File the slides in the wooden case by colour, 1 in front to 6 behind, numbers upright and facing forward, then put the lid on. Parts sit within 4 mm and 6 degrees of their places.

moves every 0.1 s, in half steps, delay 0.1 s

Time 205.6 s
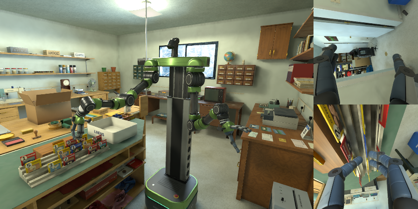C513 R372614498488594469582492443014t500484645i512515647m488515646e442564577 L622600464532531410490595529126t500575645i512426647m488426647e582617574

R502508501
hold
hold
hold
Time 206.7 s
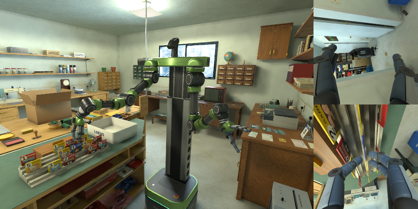C513 R372615498488594469582491443014t500484645i512515647m488515646e442565577 L622600464532531410490595529126t500575645i512426647m488426647e582617574

R501526509500498500500
R501538509
R502542507t500503501i500495500m500497501
R503536505t500504501i500494500m500496501
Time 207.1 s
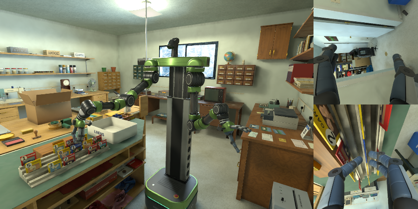C513 R372620499489594469582491444013t500484645i512514647m488514646e442566578 L622600464532531410490595529126t500575645i512426647m488426647e582617574

R501524504t500504500m500496500
R501512503t500506500i500494500m500494500
Rt500506500i500494500m500494500
hold
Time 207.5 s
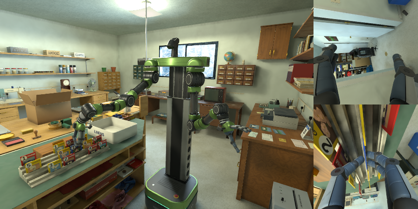C513 R372624499488594469582491444001t500490646i512508647m488509647e442566578 L622600464532531410490595529126t500575645i512426647m488426647e582617574

R501496504t500502499i500498499m500498499
R501482504t500505497i500495497m500496498
R501462504t500509495i500493496m500494496
R501428503t500510495i500492496m500493497
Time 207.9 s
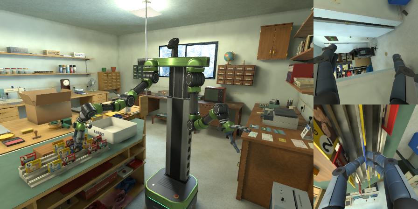C513 R372621499488594469582491444000t500491645i512507647m488508647e442567578 L622600464532531410490595529126t500575645i512426647m488426647e582617574

R502400507i500491497m500493497
R499380516
R496382537497500501500
R489414570i500492496
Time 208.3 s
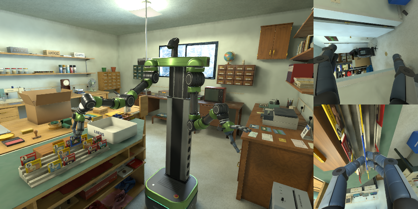C513 R372603501488594468582491444000t500492645i512507647m488508647e442567579 L622600464532531410490595529126t500575645i512426647m488426647e582617574

R484452604497500501500
R479484626497500501500
R478498634497500503500
R480502633
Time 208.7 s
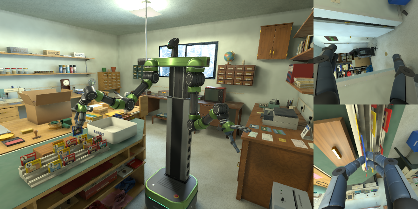C513 R369597520487593466582491444000t500492645i512507647m488508647e441580589 L622600464532531410490595529126t500575645i512426647m488426647e582617574

R484504634497500501500
R491502632497500501500
R499504635497500501500
R507502635497500501500
